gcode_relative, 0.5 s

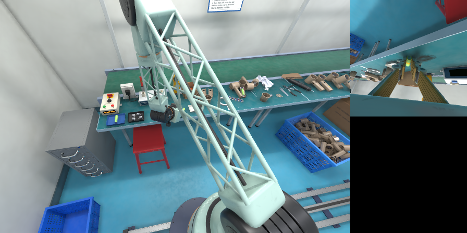R 738 32 30, 58 -46 -67, 62 78 0, 17. Camera 56 197 815, 63 -11 -77, -17 -98 0

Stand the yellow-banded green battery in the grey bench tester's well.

G91 G1 X0.2 Y0.1 Z22.7 A2.0 B-1.4 C-1.8 S0.2
